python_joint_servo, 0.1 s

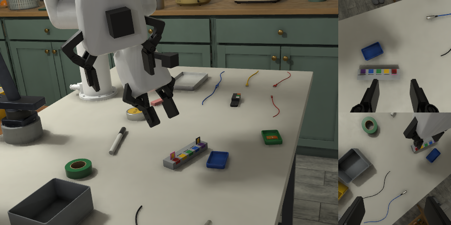R joints 43 -26 -27 135 -5 65 -111, 412 -227 1075, 1 14 -99, 75 65 9, 89. L joints 87 12 -40 135 -27 8 51, 418 -71 943, 45 -22 -87, -44 -90 1, 50. Camera 697 -842 1276, -30 88 -38, 95 29 -7
right.servo_j([0.755, -0.452, -0.476, 2.365, -0.083, 1.136, -1.940])
right.gripper.move(0.089)
left.servo_j([1.526, 0.217, -0.692, 2.360, -0.476, 0.143, 0.882])
left.gripper.move(0.050)

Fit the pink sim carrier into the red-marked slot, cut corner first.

left.servo_j([1.566, 0.129, -0.720, 2.364, -0.525, 0.236, 0.901])
